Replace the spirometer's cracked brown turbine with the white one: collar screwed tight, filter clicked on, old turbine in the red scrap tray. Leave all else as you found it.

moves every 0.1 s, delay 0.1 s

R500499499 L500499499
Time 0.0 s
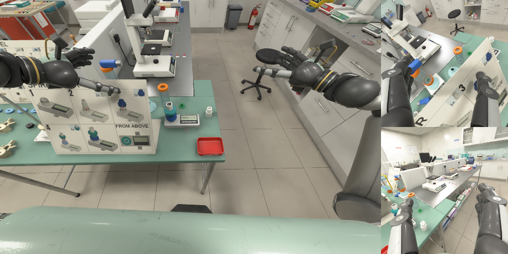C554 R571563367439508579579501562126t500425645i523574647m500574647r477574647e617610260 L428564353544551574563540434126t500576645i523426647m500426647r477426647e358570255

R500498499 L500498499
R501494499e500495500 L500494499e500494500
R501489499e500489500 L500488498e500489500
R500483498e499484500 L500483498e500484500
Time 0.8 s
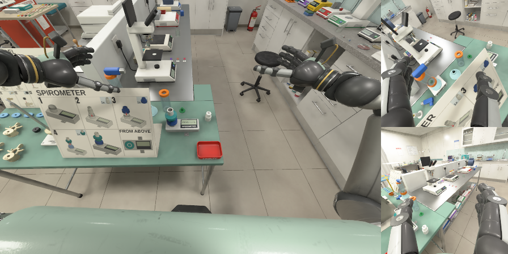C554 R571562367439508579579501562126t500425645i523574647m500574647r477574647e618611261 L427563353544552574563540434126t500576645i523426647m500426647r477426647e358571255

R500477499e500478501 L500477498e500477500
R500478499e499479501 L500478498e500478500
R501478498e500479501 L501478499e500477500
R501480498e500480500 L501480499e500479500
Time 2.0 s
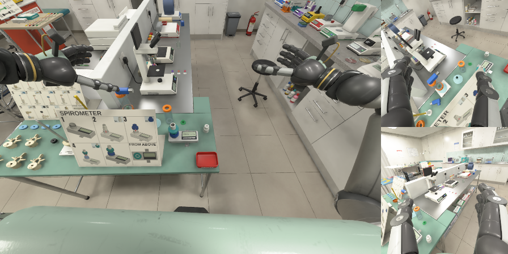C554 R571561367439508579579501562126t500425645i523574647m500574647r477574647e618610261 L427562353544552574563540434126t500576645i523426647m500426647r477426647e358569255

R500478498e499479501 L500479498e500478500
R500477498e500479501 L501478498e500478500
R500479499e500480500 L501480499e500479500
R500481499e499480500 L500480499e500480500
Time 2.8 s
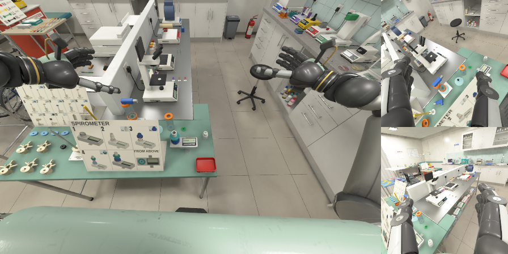C554 R571563367439508578579501562126t500425645i523574647m500574647r477574647e617611260 L427564353544552574564540434126t500576645i523426647m500426647r477426647e359571255

hold
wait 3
Li500499500r500499500
Li500492496r500492496
Li500484492r500484492
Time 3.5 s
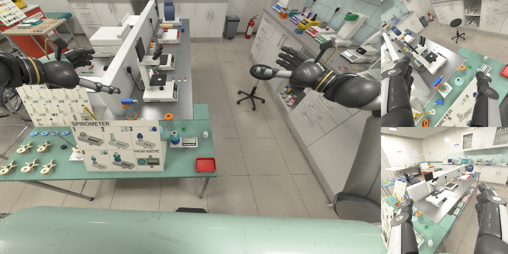C554 R571563367439508579579501562126t500425645i523574647m500574647r477574647e617610260 L427564353544552574563540434126t500576645i523426646m500426647r477426646e359571255

Li500481489r500481489
Li500485491r500485491
Li500487491r500487491
Li500490493r500490493
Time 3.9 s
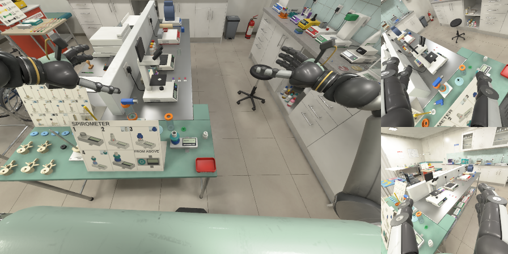C554 R571563367439508579579501562126t500425645i523574647m500574647r477574647e617610260 L427564353544552574563540434126t500576645i523407637m500426647r477407637e359571255

hold
hold
R502507499501501496500t500503500i500497500m500497500r500497500 L506501501500500498500t500497500m500503500
R503516499501502490500t500506500i500494500m500494500r500494500 L512505504499501495500t500493500i500498498m500507500r500498498
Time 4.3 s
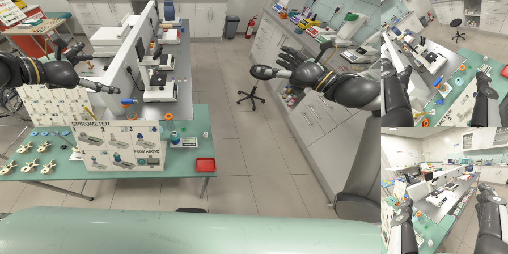C554 R571563367439509579579500561126t500425645i523574647m500574647r477574647e617610260 L428564353544551574564540434126t500576645i523399631m500426647r477399631e359571255

R504527498501502485500t500509500i500491500m500491500r500491500 L520512508499502492500t500491500m500509500
R505535498501503480500t500510500i500490500m500490500r500490500 L527518512499502490500t500489500m500510500
R506546498502504474500t500510500i500490500m500490500r500490500 L534526516499501487500t500490500m500510500
R507554498502504469500t500508499i500489499m500489499r500489499 L540532520499501485500t500492500m500511500
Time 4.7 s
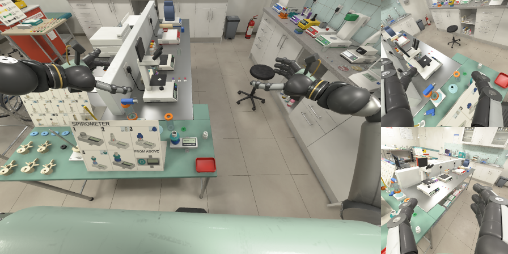C554 R573577367446522581579478558110t500435646i523562647m500562647r477562647e619610255 L438571358552547571566530432110t500565645i523400631m500438647r477400631e360573257

R508560498500503465500t500506499i500489499m500489499r500489499 L545535523500499485500t500494500m500511500
R508562499499501464500t500506500i500489500m500489500r500489500 L548535526500497486500t500494500m500510500
R509562499497499464500t500507500i500490500m500490500r500490500 L550535525500494489500t500494499m500504500
R509563498495498464500t500508499i500494500m500494500r500494500 L552537523499492492500t500493499m500503500
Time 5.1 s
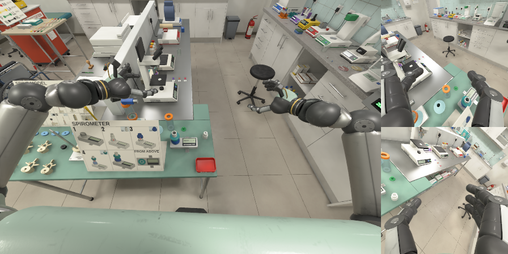C554 R576604366466545582559442556089t500442645i523549646m500549646r477549646e621610248 L457586369559536572573515433089t500557646i523400631m500450647r477400631e370592265

R509563498494496464500t500509500i500495500m500495500r500495500 L553540519496491495500t500501500i500498498m500505500r500498498
R508562499492494465500t500509500 L554543513494491497500t500490501i500500499m500524498r500500499
R507560499490493467500t500505500i500495500m500495500r500495500 L555545507492492500500t500501500i500498498m500501500r500498498
R507557499490493470500t500499500i500499500m500499500r500499500 L556547501490493502500t500497499i500497497m500494500r500497497
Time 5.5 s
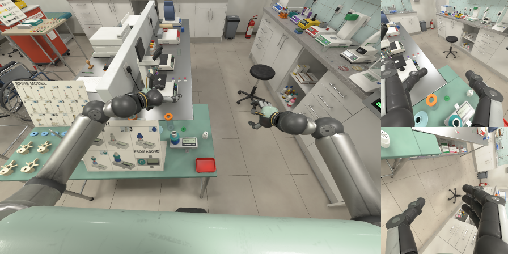C554 R580632366489566575518427566074t500452645i523543646m500543646r477543646e621610247 L480604377552537577581505442071t500552646i523401633m500463646r477401633e390611274

R506549499491494475500t500501500 L557548493489495504500t500497499i500497498m500491500r500497498
R504538498492495480500 L556547485487497506500t500498499m500494499
R502526498494496485500t500513499i500494500m500494500r500494500 L555544479486499507500i500496496m500498500r500496496e546512513
R501517499496497490500t500501500i500501500m500501500r500501500 L552540475487501508500i500497497m500498500r500497497e544508512
